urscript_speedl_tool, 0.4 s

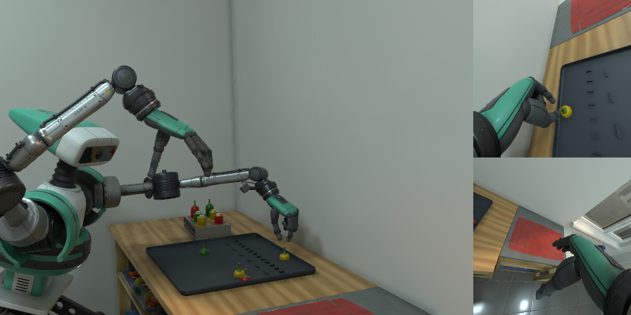R -127 187 1193, 0 100 0, 100 0 3, 96, tips 15 -12 123, 21 106 124, 4 106 125, -13 107 122, -28 104 102. L 137 504 1773, 1 100 1, -79 0 62, 8, tips 15 -31 125, 15 -63 126, 7 -43 74, -10 -41 66, -22 -39 60. Base. Camera 579, 0 13 99, 100 3 0

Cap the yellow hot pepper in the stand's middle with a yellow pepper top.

speedl(in_tool([0.000, 0.000, 0.000, 0.00, 0.00, 0.00]), a=5) # right
rq_move(0) # right
set_thumb([0.000, 0.000, 0.000]) # right
set_index([0.000, 0.000, 0.000]) # right
set_middle([0.000, 0.000, 0.000]) # right
set_ring([0.000, 0.000, 0.000]) # right
set_little([0.000, 0.000, 0.000]) # right
speedl(in_tool([-0.002, -0.002, 0.070, -0.01, 0.02, -0.02]), a=5) # left
rq_move(241) # left
set_thumb([0.000, -0.006, 0.000]) # left
set_index([0.000, 0.006, 0.000]) # left
set_middle([0.000, 0.000, 0.000]) # left
set_ring([0.000, 0.000, 0.000]) # left
set_little([0.000, 0.000, 0.000]) # left
set_base([0.000, 0.000, 0.000])
